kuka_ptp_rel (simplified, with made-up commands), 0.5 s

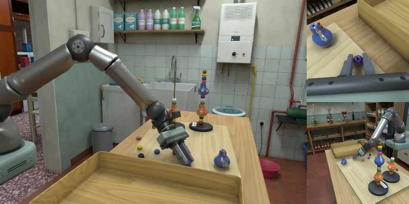R joints 61 50 -6 86 -74 36 -64, 200 -688 35, -38 -66 -64, -87 50 0, 22. Torso joints 508. Camera -515 -803 406, 92 32 -22, 33 -94 2

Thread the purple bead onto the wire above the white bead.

PTP_REL {A1 -1.64, A2 -7.72, A3 4.14, A4 0.97, A5 4.17, A6 3.56, A7 -9.53}
GRIP(0.0)
